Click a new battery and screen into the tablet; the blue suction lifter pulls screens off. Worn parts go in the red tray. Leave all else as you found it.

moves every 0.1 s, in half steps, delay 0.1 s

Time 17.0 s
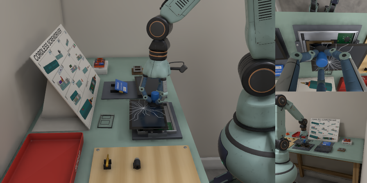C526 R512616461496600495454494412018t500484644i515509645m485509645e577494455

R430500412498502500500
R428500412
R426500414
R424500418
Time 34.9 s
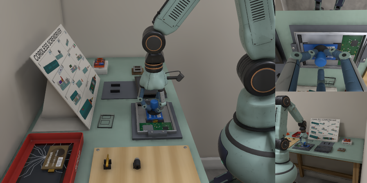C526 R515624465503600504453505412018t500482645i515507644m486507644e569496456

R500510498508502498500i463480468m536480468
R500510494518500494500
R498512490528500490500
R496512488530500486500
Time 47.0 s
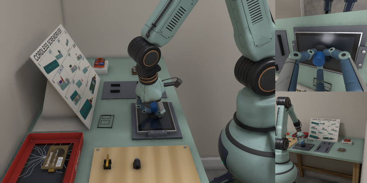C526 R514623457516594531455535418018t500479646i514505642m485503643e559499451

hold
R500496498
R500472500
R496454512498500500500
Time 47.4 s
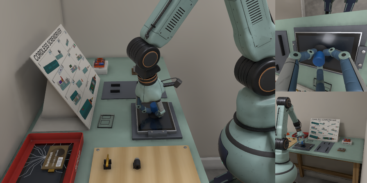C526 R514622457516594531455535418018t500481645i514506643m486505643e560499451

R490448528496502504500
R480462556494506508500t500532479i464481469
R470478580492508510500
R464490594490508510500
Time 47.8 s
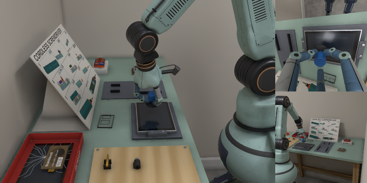C526 R511613465514595527451530418018t500481645i515507643m486506643e568496455

R462496600490506510500
R462500602490506512500
R462500602492508512500
R462500602492508512500
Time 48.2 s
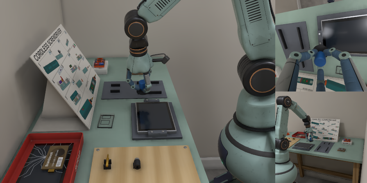C526 R504612484508598519446521419018t500481645i514507643m486506643e565497458

R464500598492508512500
R468500586492506510500
R474500570494504508500
R484500540
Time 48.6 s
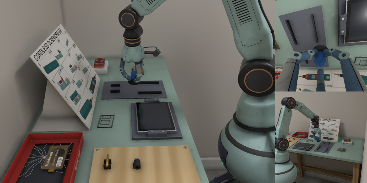C526 R495612506501599511440509421018t500481645i514506643m486506643e557501466

R494500514
Rt500531480m536480468
hold
hold
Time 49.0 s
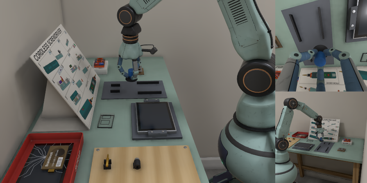C526 R494612509500599510439508421018t500481645i514506643m486506643e556502467

B502496500
B505490500
B509483500
B513477500
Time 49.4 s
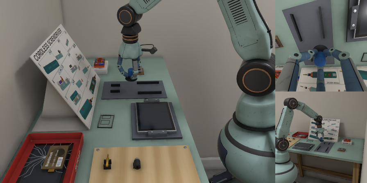C526 R493612511500599511439509421018t500481645i514506643m486506643e556502469

B515472500
B517469501
Rt500531481i463481468 B518466501
B518466500
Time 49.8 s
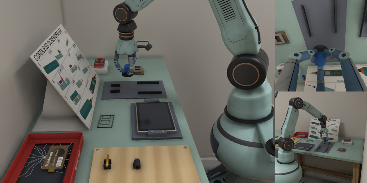C526 R489612523500599511439508421018t500481645i514506643m486506643e551502481

B518467500
B516470500
B514474500
B512478500
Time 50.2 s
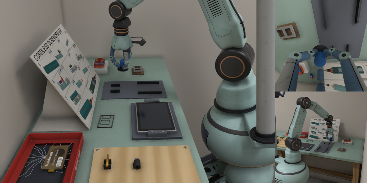C526 R482612541500599511439508421018t500481645i514506643m486506643e545502500

B509484501
B505491501
hold
hold
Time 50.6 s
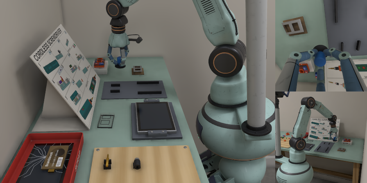C526 R480612547500599511439508421018t500481645i514506643m486506643e543502505

hold
hold
hold
R494500524i463482467m536480466
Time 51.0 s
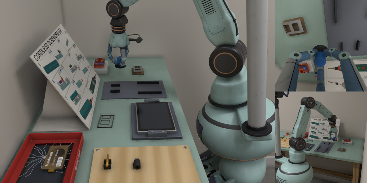C526 R480612546500599511439508421018t500481645i514506643m486506643e543502504

R486500552
R478502576
R474502586
R474500594
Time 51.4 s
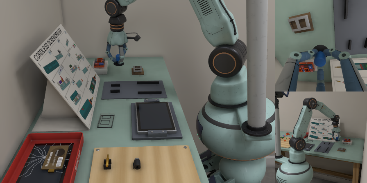C526 R477612559500599510439508421018t500481645i514506643m486506643e537506512

R474500598
R472502600
R470502602
R470500602t500530482
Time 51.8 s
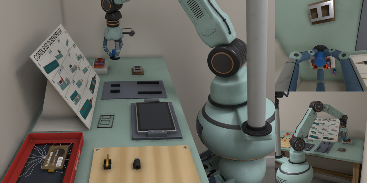C526 R471612580500599510439508421018t500481645i514507643m486506643e530516524

R472502602
R472508600
R472518596500502502500
R476536580
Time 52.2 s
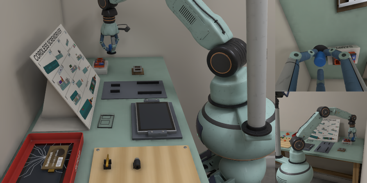C526 R464613602500600510439508421018t500481645i514506643m486506643e523532538

R482550560
R490552534
R496548514
R500538504
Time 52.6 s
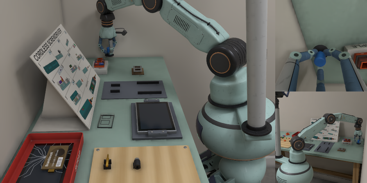C526 R461623613500600509439507421018t500481645i514506643m486505643e520544546

R500528500
R500516498
hold
hold
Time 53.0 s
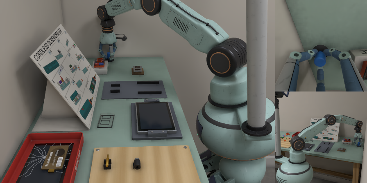C526 R461628613499599510439508421018t500481645i514506643m486505643e519544546

Rt500523488i470485477m530483476
Rt500508497i488494494m512493494
Rt500499500i501500500m499500500
Rt500497500i502501500m498502500
Rt500496500i504502500m496502500
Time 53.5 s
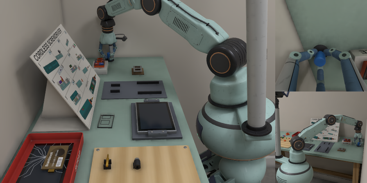C526 R461628613499599510439508421020t500479646i515507644m484506644e519544546

Rt500492500i508505501m491507501
Ri510507502m490508502
Ri507505502m494506502
R500498500t500494500i507505501m494505501
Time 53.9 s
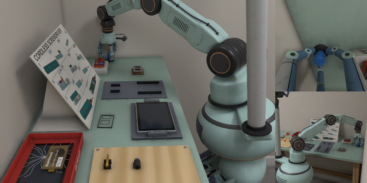C526 R461628613499599510439508421038t500472646i523512645m477512645e519544546

R500484500t500494501i506504501m494504501
R500464498
R502438494
R508416492t500499500
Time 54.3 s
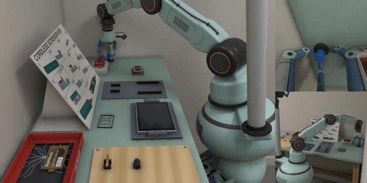C526 R461625613499599510439508421053t500465647i530517647m470517647e520543545

R526406492
R540410492
R530446494
R510482498
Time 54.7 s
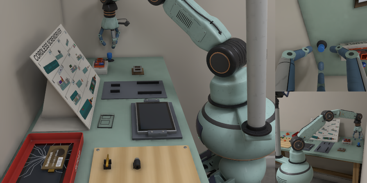C526 R466606611499599510439508421055t500464647i531517647m469518647e525532541

hold
hold
hold
hold
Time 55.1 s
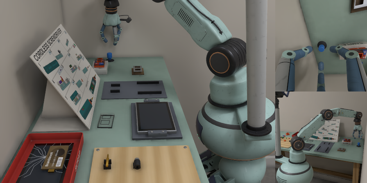C526 R467603611499599510439508421055t500464647i531517647m469518647e526531541

hold
hold
hold
hold
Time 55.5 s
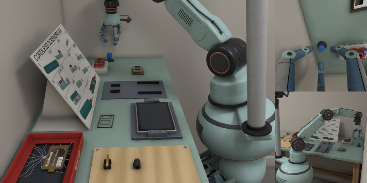C526 R467604611499599510439508421055t500464647i531517647m469518647e526531541

hold
hold
hold
hold
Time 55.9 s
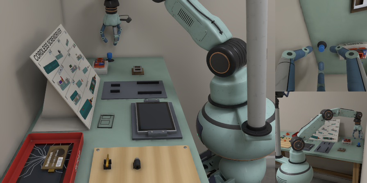C526 R467604611499599510439508421055t500464647i531517647m469518647e526531541

done
